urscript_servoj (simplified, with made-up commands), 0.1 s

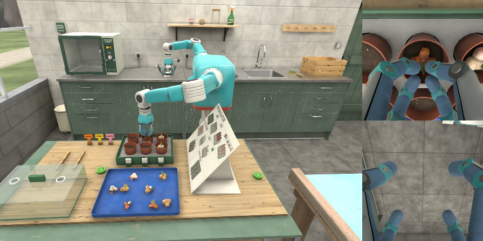R joints 72 101 -62 128 107 -88 -6, 326 -394 246, 0 -1 -100, 64 77 0, 80, tips 0 -46 123, 46 0 123, 0 47 123, -47 0 123. L joints 58 90 -70 112 -88 73 -95, 385 435 110, -1 -1 -100, -65 -76 1, 13, tips 0 13 123, 13 0 122, 0 -13 124, -14 0 124. Torso joints 536. Base. Camera 187 1436 692, 1 -90 -45, -100 -2 2
right: servoj([1.2642, 1.7703, -1.0799, 2.2267, 1.8695, -1.5278, -0.1012])
right: rq_move(94)
right: set_thumb([0.000, -0.046, 0.123])
right: set_index([0.046, 0.000, 0.123])
right: set_middle([0.000, 0.047, 0.123])
right: set_ring([-0.047, 0.000, 0.123])
left: servoj([1.0209, 1.5744, -1.2266, 1.9561, -1.5323, 1.2733, -1.6635])
left: rq_move(229)
left: set_thumb([0.000, 0.013, 0.123])
left: set_index([0.013, 0.000, 0.122])
left: set_middle([0.000, -0.013, 0.124])
left: set_ring([-0.014, 0.000, 0.124])
set_torso([0.536])
set_base([0.000, 0.000, 0.0000])

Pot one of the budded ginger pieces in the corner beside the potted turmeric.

right: servoj([1.2646, 1.7701, -1.0797, 2.2275, 1.8694, -1.5281, -0.1001])
right: set_thumb([0.000, -0.047, 0.123])
right: set_index([0.047, 0.000, 0.123])
right: set_middle([0.000, 0.046, 0.123])
right: set_ring([-0.046, 0.000, 0.123])
left: servoj([1.0346, 1.6275, -1.2030, 1.9320, -1.4764, 1.3044, -1.7374])
left: rq_move(194)
left: set_thumb([0.000, 0.021, 0.123])
left: set_index([0.022, 0.000, 0.123])
left: set_middle([0.000, -0.022, 0.123])
left: set_ring([-0.023, 0.000, 0.123])
